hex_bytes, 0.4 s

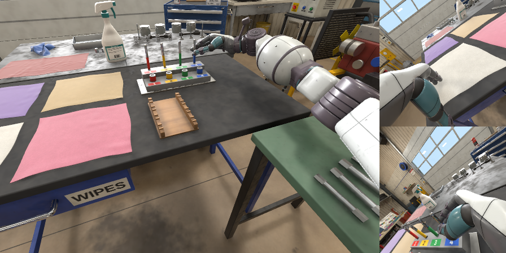R 28 266 812, -90 31 -32, -34 -2 94, 5, tips 22 45 153, 30 70 155, 6 70 155. L -677 342 145, 0 100 0, 30 0 -96, 119, tips 21 13 152, 30 -130 154, 6 -130 154. Base. Head -17 41. Camera 1233, 0 66 75, 100 0 0

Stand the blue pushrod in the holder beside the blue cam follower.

800800800800800800E1680A7A38038028668067FF86C804800800800800800800000800800800800800800800800800800800800800800
